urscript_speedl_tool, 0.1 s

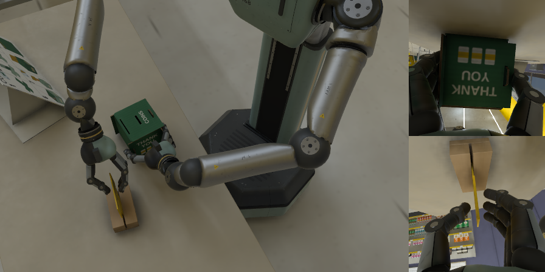R -243 1077 513, 28 79 -55, 93 -9 35, 21, tips 0 -20 145, 23 20 146, 0 18 146, -23 18 147. L -172 1139 686, -48 49 73, -83 1 -55, 109, tips 0 64 145, 23 -58 146, 0 -63 147, -23 -67 148. Camera 1198, 0 85 53, 100 0 0

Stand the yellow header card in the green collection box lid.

speedl(in_tool([-0.009, -0.007, 0.029, 0.00, 0.00, 0.00]), a=5) # right
rq_move(232) # right
set_thumb([0.000, 0.013, 0.000]) # right
set_index([0.000, -0.011, 0.000]) # right
set_middle([0.000, -0.014, 0.000]) # right
set_ring([0.000, -0.014, 0.000]) # right
speedl(in_tool([0.000, 0.000, 0.000, 0.00, 0.00, 0.00]), a=5) # left
rq_move(66) # left
set_thumb([0.000, 0.000, 0.000]) # left
set_index([0.000, 0.000, 0.000]) # left
set_middle([0.000, 0.011, 0.002]) # left
set_ring([0.000, -0.012, -0.008]) # left
